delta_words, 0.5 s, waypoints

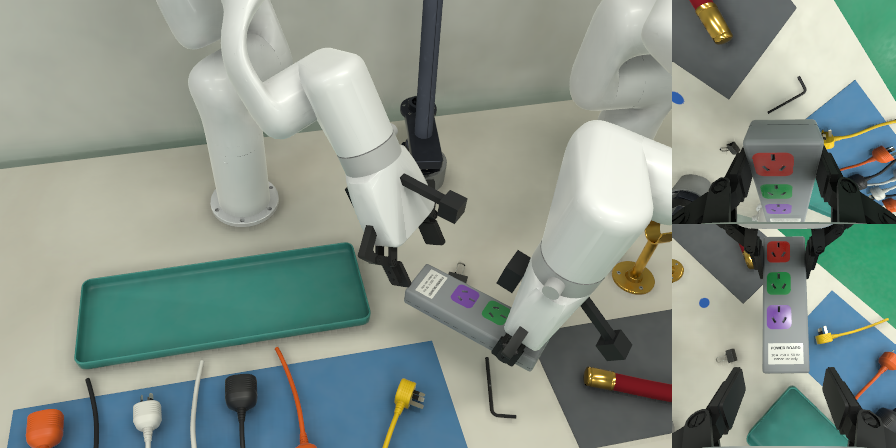R 105 660 542, 40 87 -30, -59 0 -81, 80. L 235 701 446, -11 99 8, -59 0 -80, 60. Camera 848, 0 74 67, 100 0 0

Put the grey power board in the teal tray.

R right 17 down 37 near 16 ccw 1 L up 1 tipaway 0 close 9
